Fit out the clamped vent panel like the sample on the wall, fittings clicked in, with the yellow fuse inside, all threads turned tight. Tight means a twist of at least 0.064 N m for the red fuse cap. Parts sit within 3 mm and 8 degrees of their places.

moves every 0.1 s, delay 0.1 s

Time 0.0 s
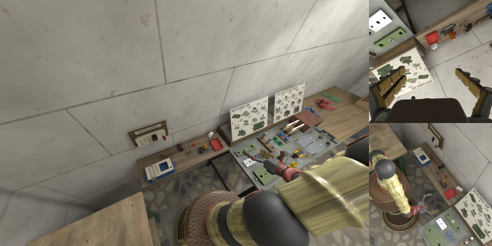C550 R605680341469552580407467485132e586550269

R499498499
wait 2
Re498502499
Re495503498
Re494503498
Re494503497
Re493504497
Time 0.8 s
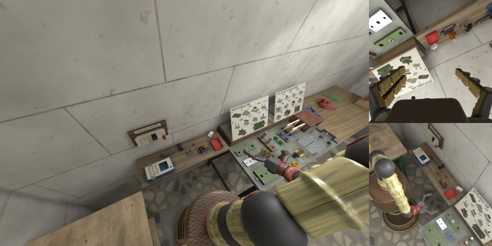C550 R605677341469552580407467485132e584548268

R499498498e491506496
Re489507495
Re488508495
R499497499e488508495
Re490507496
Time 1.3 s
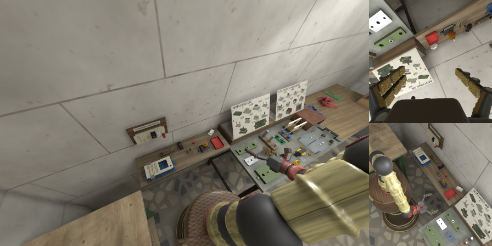C550 R605671341469552580407467485132e577545265

Re492506497
Re494506497
Re494506497
Re494506497
Re494505497
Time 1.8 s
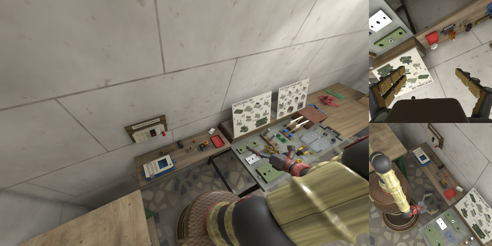C550 R606665341469552580407467485132e573542263

Re495505498
Re496504498
Re496504498
Re496504498
Re496504498
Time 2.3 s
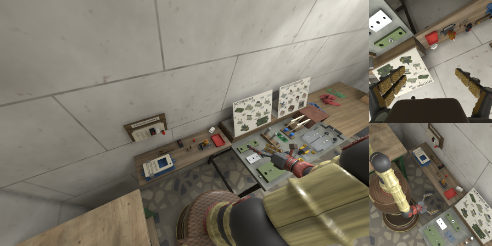C550 R606662341469552580407467485132e570541262

Re496503498
Re497503499
Re498503499
Re498503499
Re497503499
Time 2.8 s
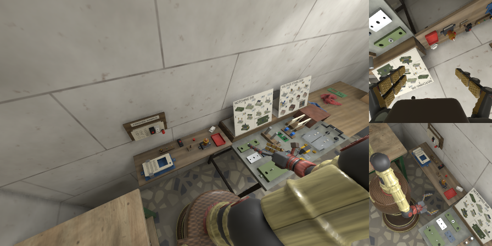C550 R606659341469552580407467485132e568540261

Re497503499
Re497503499
Re497502499
Re498502499
Re499502499
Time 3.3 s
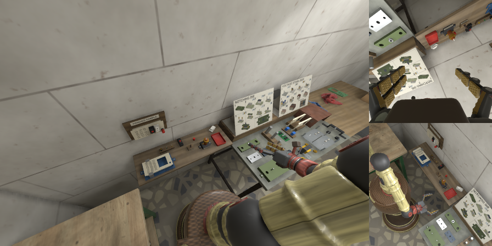C550 R606658341469552580407467485132e567540261

Re499502499
Re499502499
Re499502499
Re499502499
Re499502499
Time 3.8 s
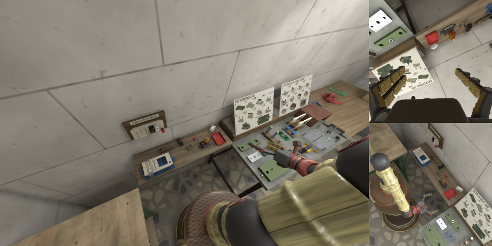C550 R606656341469552580407467485132e566540260

Re494506498
Re494505497
Re492507497
Re491508496
Re491510496
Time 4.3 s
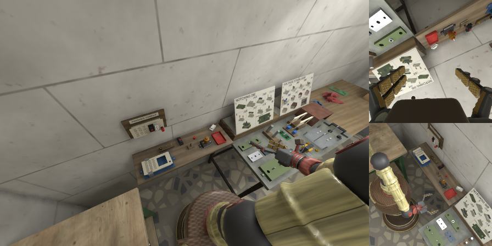C550 R606651341469552580407467485132e562538259

Re491509496
Re491509497
Re492509497
Re492509497
R498498498e492509497
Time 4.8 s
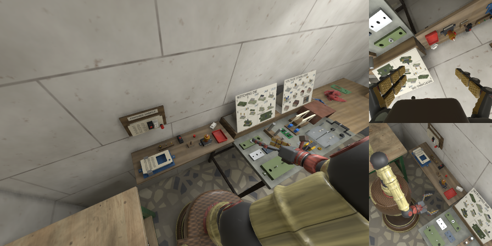C550 R606645341469552580407467485132e558536257

Re493508497
Re494508498
R499499499e495508498
Re495508498
Re495508498
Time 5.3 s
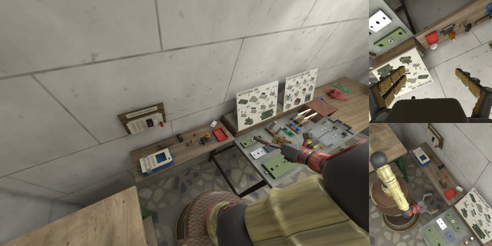C550 R606640341469552580407467485132e554536255

Re494508498
hold
hold
hold
hold
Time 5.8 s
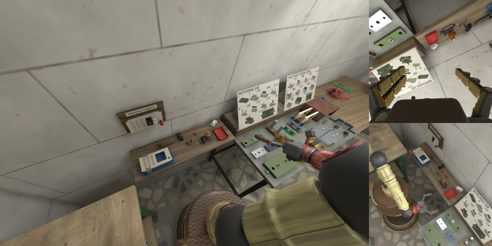C550 R606638341469552580407467485132e552536255

hold
hold
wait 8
R494500501501498497500
R489501505501496494500
R483502508501494491500
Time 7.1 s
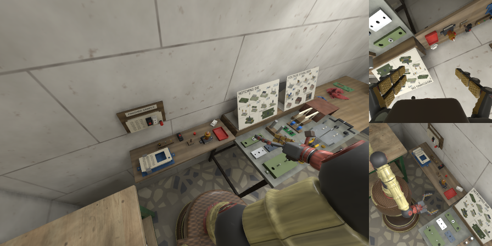C550 R603639343469552579406471482132e551536255

R478503510502492488500
R475504512502490486500
R474505513502490485500
R473505514503489485500
R473505513503489485500
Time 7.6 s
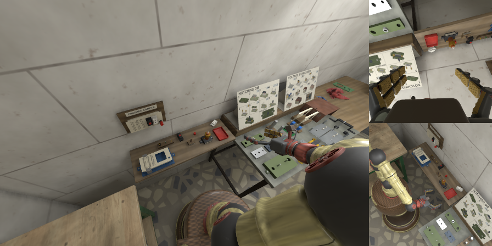C550 R593641349469557576406493467132e545536252

R473505512502490485500
R473505511502490485500
R473505511503489485500
R474505510503489485500
R474505509502488486500
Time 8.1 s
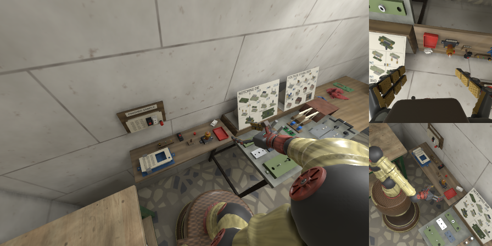C550 R578645356471562573417521449132e540538247

R474505508502488486500
R474505508502488486500
R473505507502487487500
R473505505502487487500
R473505505502488487500
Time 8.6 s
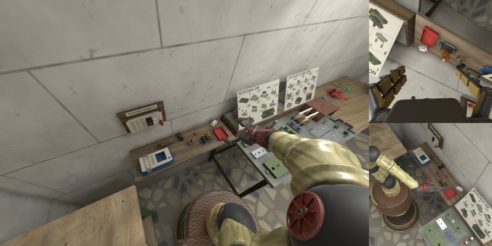C550 R564649361472567568439542433132e539539243

R473505504502488487500
R473505504502487486460
R474505504502487486460
R474505503501487487460
R474505502501486488500
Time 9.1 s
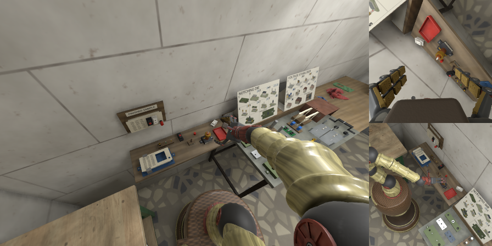C550 R549652364475573564469557424131e540540240

R473505501501486489460
R473505501502486489460
R473505500502486489460
R473505499501485488460
R473505499501485488460
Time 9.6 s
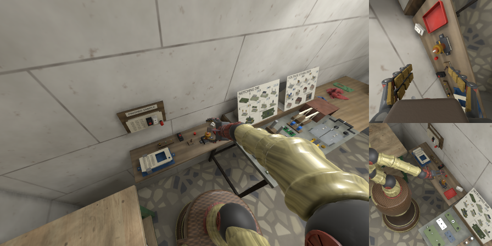C550 R533656365476577558507561421088e543539242

R473505499501486489460
R474505499501486489460
R473505498501485489460
R473505497501485489462
R473505497501485490500
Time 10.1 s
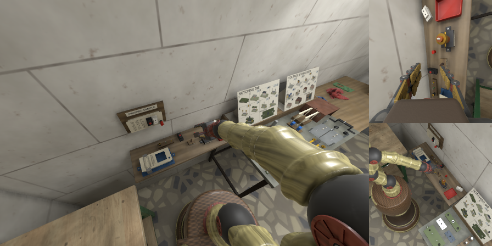C550 R518660364478582553541557429042e544535248

R473505497501484490500
R473504496501484490500
R473504495500484491500
R472504496500484491500
R472505495500484490500
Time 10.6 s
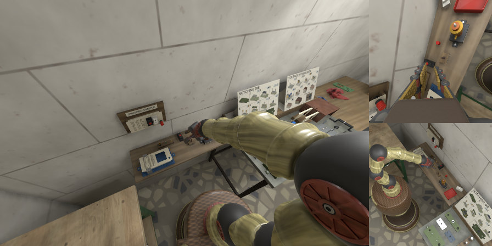C550 R504664363479585548569548446023e542532258

R472505495501484490500
R473505494501484490500
R473504494501484491500
R472504494501484491500
R472505494502483491500
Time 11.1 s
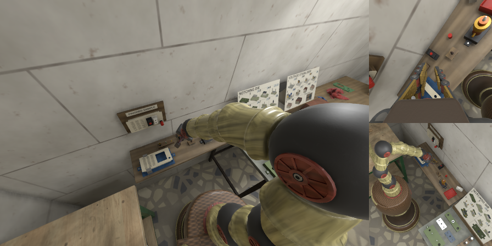C550 R489667360482588543589533470023e537532265

R472506494503483492500
R472506493503483493500
R472505493503483493500
R472505493503483492500
R472505494503483492500
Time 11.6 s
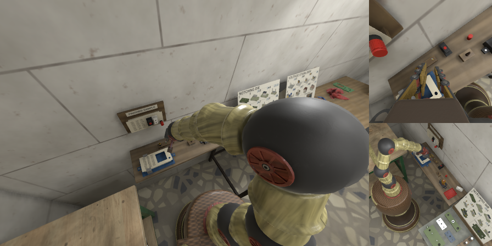C550 R473671358483589543598519501023e530534269

R474506494502483493500
R477506495502484493500
R479508498503484493500
R481512500503485494500
R485516503502489496500
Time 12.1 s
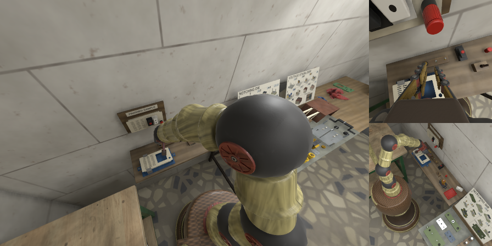C550 R462675356483589541596505528023e522537275

R490517505502492497500
R495513505501495498500
R499508503501497499500
R500503502
R501501500500499500500
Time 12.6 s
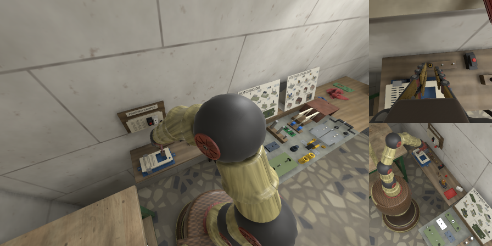C550 R457683358483589542592500539023e517541280

hold
hold
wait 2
R501498499
hold
hold
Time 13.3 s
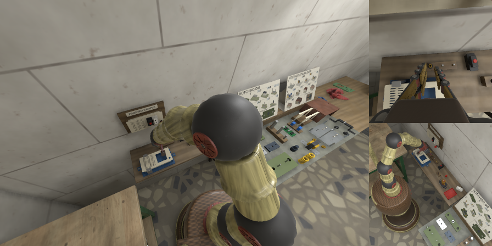C550 R457683359482589541592500539023e517541280

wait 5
R502497498
hold
hold
R502498499
hold
hold
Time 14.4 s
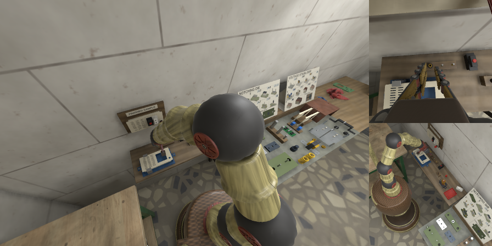C550 R458682358482589541592500539023e517541280

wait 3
R499504503
R497510507
R496513508
R496511507
R498509505
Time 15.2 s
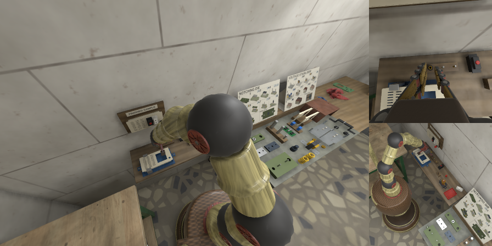C550 R456687361483590541592500539023e514544284

R500508504
R500506503
R500504502
R500501500
hold
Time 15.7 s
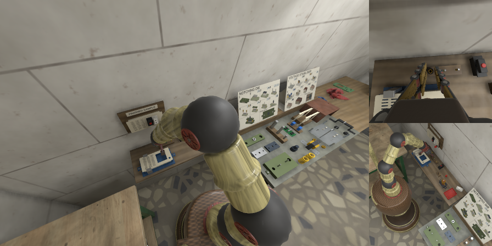C550 R455692364482590541592500539023e512547287

hold
R501499499500500500477
hold
hold
hold
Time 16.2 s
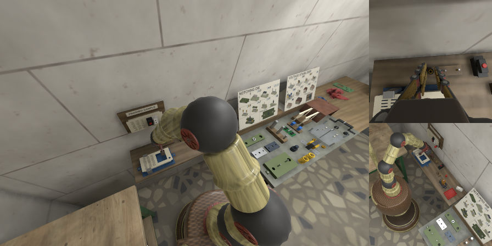C550 R455692364483590541592500539023e512547287

hold
hold
hold
hold
hold
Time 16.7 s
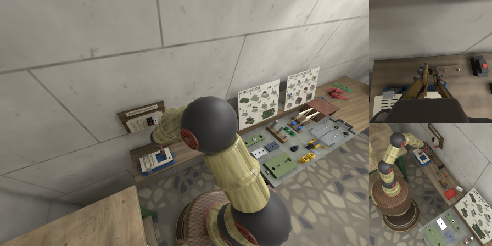C550 R455692364483590541592500539011e512547287

hold
hold
hold
R501492499
R501485498
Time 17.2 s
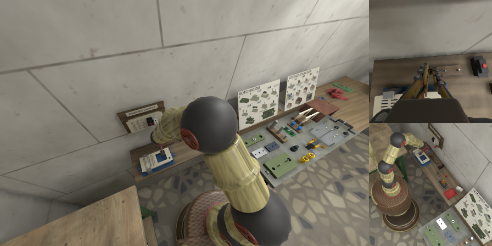C550 R455691363483590541592500539010e512547286

R503480495
R506478491500499500500
R511474483500498500500
R517474474500498500500
R525481466500497500500
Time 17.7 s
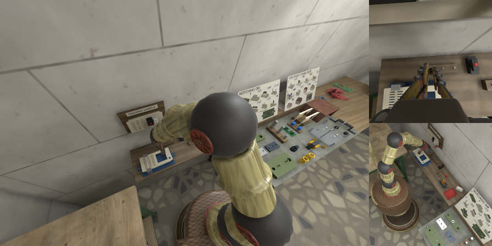C550 R459679357481589541591500541010e520538277

R530491462500496500500
R531497462500495500500
R528499465499496500500
R522500473499497500500
R516502481
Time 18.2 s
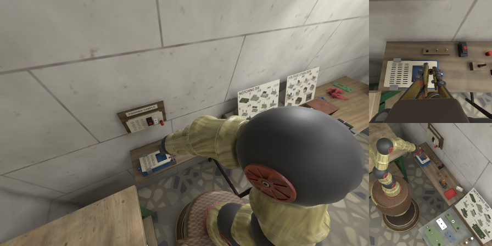C550 R472677340478589540588501548010e533534263

R509504489500499499500
R504505494
R502503497500499500500
R502501499
R502500499
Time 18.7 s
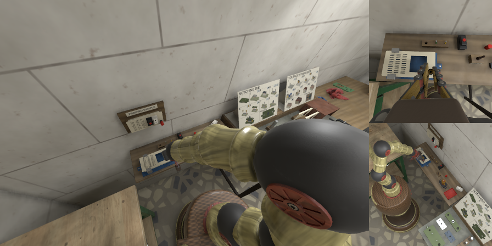C550 R475679336478589539587500549010e535535262

hold
hold
hold
hold
hold
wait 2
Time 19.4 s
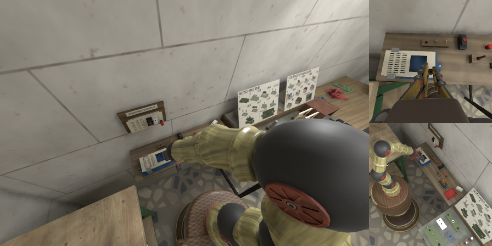C550 R475679336478589539587500549010e535535262

R500500499
R500501499
R500501500
R501502500
R501503499
R501504499
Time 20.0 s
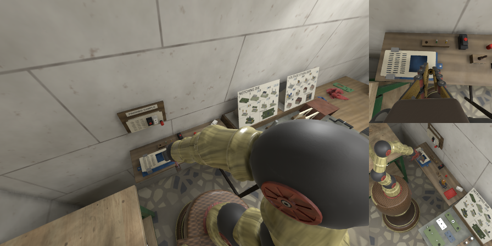C550 R475681337478589539587500549010e534537262

R502504499499500501500
R502504500
R501504500
R501505499
R501504499
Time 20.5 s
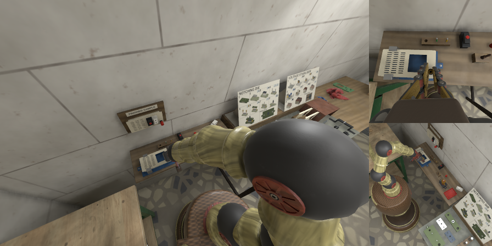C550 R475684337477589538587501549010e533538264

R502504499
R501504499
R501504499
R501504499
R501507499499500500500
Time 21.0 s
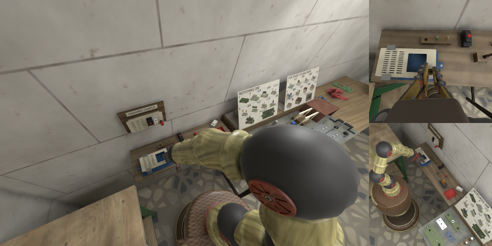C550 R474686337477589539587501549010e533541264

R501509499
R501512499
R501513499
R501499500500500500500
hold
